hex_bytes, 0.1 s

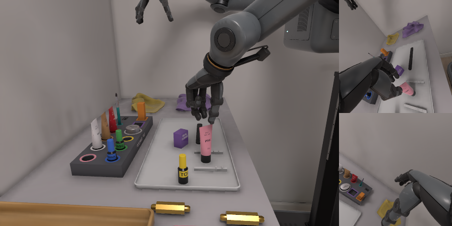R -52 -68 926, 0 100 0, -99 0 13, 96, tips 17 -13 122, 29 106 123, 6 107 125, -18 107 121. L 86 194 564, 0 100 1, 49 1 -87, 23, tips 17 -27 124, 25 -67 125, 6 -66 125, -13 -40 67. Camera 1108, -1 31 95, 100 4 0

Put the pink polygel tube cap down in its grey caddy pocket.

8008008008008008000008008008008008008008008008008008008007FB7FF8528018007E6C26800800800800800800800800800800800800
